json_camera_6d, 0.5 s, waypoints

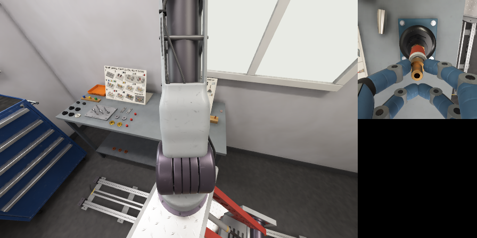R -3 -80 772, 0 68 73, -22 71 -67, 12, tips 18 -14 147, 18 15 146, -18 6 146, -18 -4 146. Base. Camera 1518, 0 -69 -72
{"arm": {"position": [-0.003, -0.080, 0.772], "rotation": [0.976, 0.157, -0.150, -0.217, 0.712, -0.668], "gripper": 0.012, "thumb": [0.018, -0.014, 0.147], "index": [0.018, 0.015, 0.146], "middle": [-0.018, 0.006, 0.146], "ring": [-0.018, -0.004, 0.146]}, "base": [0.000, 0.000, 0.000]}

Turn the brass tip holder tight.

{"arm": {"position": [0.005, -0.087, 0.779], "rotation": [0.578, 0.593, -0.560, -0.816, 0.423, -0.394], "gripper": 0.000, "thumb": [0.018, 0.000, 0.142], "index": [0.018, -0.003, 0.139], "middle": [-0.018, -0.009, 0.139], "ring": [-0.018, 0.011, 0.138]}, "base": [0.000, 0.000, 0.000]}
